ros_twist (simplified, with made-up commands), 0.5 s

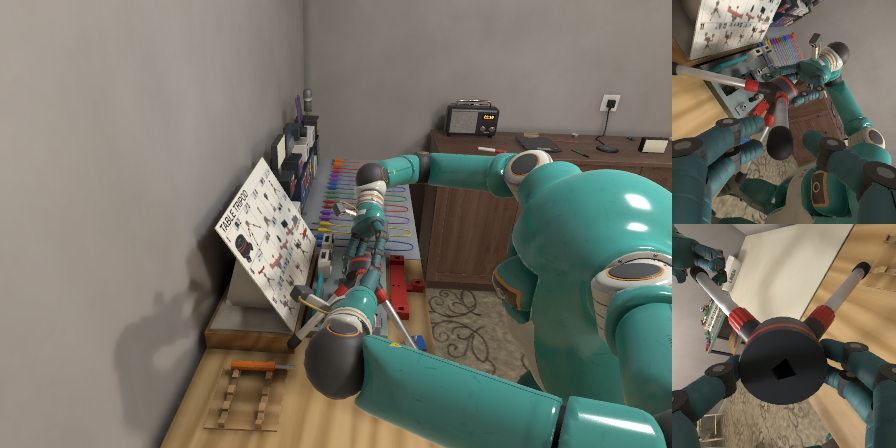R 447 9 255, 3 89 -45, 51 -40 -76, 56, tips 0 -39 145, 12 35 146, -12 34 146. L 458 194 328, -6 -94 -35, -48 -28 83, 32, tips 0 24 145, 12 -24 146, -12 -25 147. Base. Camera 453 751 747, 6 -88 -47, -100 -8 1

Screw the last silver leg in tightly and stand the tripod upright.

right_twist: {linear: {x: 0.000, y: 0.000, z: 0.000}, angular: {x: 0.00, y: 0.00, z: 0.00}}
right_gripper: {position: 0.041}
right_thumb: {thumb_x: 0.000, thumb_y: 0.000, thumb_z: 0.000}
right_index: {index_x: 0.000, index_y: 0.000, index_z: 0.000}
right_middle: {middle_x: 0.000, middle_y: 0.000, middle_z: 0.000}
left_twist: {linear: {x: 0.002, y: 0.051, z: 0.017}, angular: {x: 0.03, y: 0.01, z: 0.01}}
left_gripper: {position: 0.027}
left_thumb: {thumb_x: 0.000, thumb_y: -0.010, thumb_z: -0.002}
left_index: {index_x: 0.000, index_y: 0.011, index_z: -0.001}
left_middle: {middle_x: 0.000, middle_y: 0.012, middle_z: -0.001}
cmd_vel: {linear: {x: 0.000, y: 0.000}, angular: {z: 0.000}}
